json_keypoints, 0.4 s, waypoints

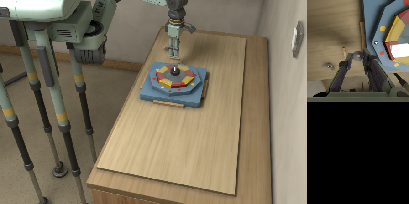R 572 164 951, 0 1 -100, -26 -97 -1, 28. Base. Camera 616 -1156 1771, -8 76 -65, 99 11 0
{"arm": {"points": [571.2, 163.3, 1071.3, 578.0, 187.5, 951.5, 565.5, 141.0, 951.1]}, "base": [0.0, 0.0, 0.000]}

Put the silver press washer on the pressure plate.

{"arm": {"points": [577.6, 50.0, 1118.0, 583.4, 71.0, 998.1, 572.2, 29.8, 998.0]}, "base": [-0.2, 0.0, 0.000]}
